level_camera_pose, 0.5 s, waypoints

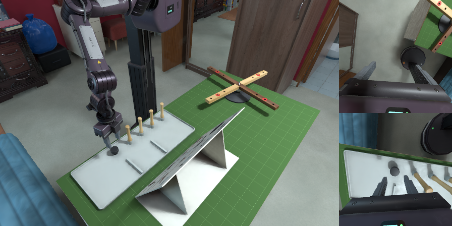R -236 675 584, 0 100 0, 48 0 88, 46. L 394 400 1461, 0 100 0, -49 0 -87, 110. Base. Camera 761, 0 67 75, 100 0 0
R441669396500600500548500588046 L598600615500600500451500413110 B500500500

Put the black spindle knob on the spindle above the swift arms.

R440683396500600500545500589046
